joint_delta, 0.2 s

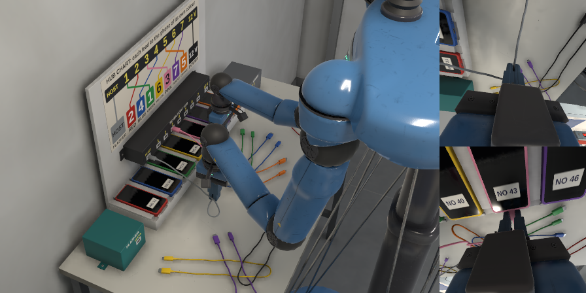R joints 9 20 74 0 -94 -9, 555 -289 834, 0 0 -100, 0 -100 0, 11. L joints -29 7 104 0 -111 -60, 423 24 902, 0 -1 -100, -100 -1 0, 3. Torso joints 737. Base. Camera -89 1055 2106, 33 -68 -66, -90 -44 1

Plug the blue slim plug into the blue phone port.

R500500500499499500489 L540486538500477530502 B500500500
